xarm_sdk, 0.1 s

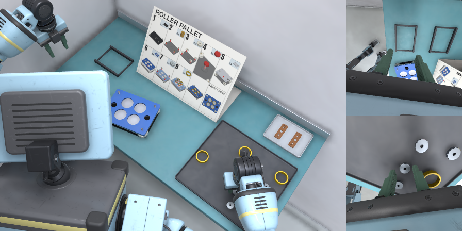R 265 -511 43, 1 1 -100, 22 -98 -1, 36. L 628 184 254, 1 0 -100, 76 -64 1, 48. Base. Camera -142 -366 1231, 49 9 -87, 14 -99 -2
right.set_servo_cartesian([264.7, -511.1, 42.6, -179.7, -0.6, 12.5])
right.set_gripper_position(276)
left.set_servo_cartesian([627.8, 184.3, 253.9, 179.6, -0.3, 49.9])
left.set_gripper_position(372)
base.move(0.0, 0.0, 0.0)

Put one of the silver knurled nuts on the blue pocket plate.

right.set_servo_cartesian([263.9, -511.0, 41.7, -179.7, -0.6, 12.4])
left.set_servo_cartesian([627.8, 184.7, 251.6, 179.7, -0.2, 49.9])
